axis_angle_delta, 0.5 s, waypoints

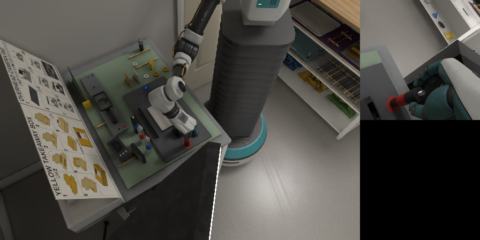R 504 -308 949, 0 0 -100, 39 92 0, 26, tips 15 26 124, 24 67 125, 6 67 125, -10 40 64, -22 39 57. Base. Camera 1063 -298 1948, -52 -4 -85, -6 100 -1

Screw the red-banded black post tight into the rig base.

position: -0.1 0.1 -0.1; rotation: 0.03 0.01 -1.00 11.9; gripper: 0.4; thumb: 0.1 1.5 -0.4; index: -0.1 -0.7 -0.2; middle: 0.0 -0.6 -0.2; ring: 0.0 0.0 -0.2; little: 0.2 0.0 0.0
base: 0.0 0.0 0.0
